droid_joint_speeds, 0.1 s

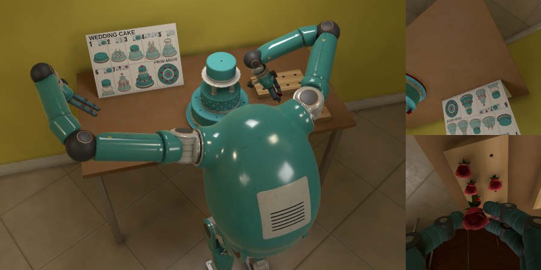R joints 128 74 -98 133 -75 103 -77, 338 -278 886, -18 -50 -85, 94 -34 0, 22, tips 0 -20 145, 12 20 147, -12 20 146. L joints 89 119 -55 83 -55 87 41, 450 540 1026, 25 -24 -94, 69 72 0, 126, tips 0 102 126, 12 -101 129, -12 -102 128. Torso joints 372. Base. Camera -726 485 2104, 61 -24 -76, -37 -93 0

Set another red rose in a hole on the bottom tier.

[0.53, -1.04, -0.12, -0.02, 0.33, -0.18, 0.02, 0.94, 0.000, 0.000, 0.000, 0.000, 0.000, 0.000, 0.000, 0.000, 0.000, 0.00, 0.00, -0.01, 0.02, 0.00, -0.01, 0.01, 0.00, 0.000, 0.000, 0.000, 0.000, 0.000, 0.000, 0.000, 0.000, 0.000, 0.004, 0.000, 0.000, 0.00]
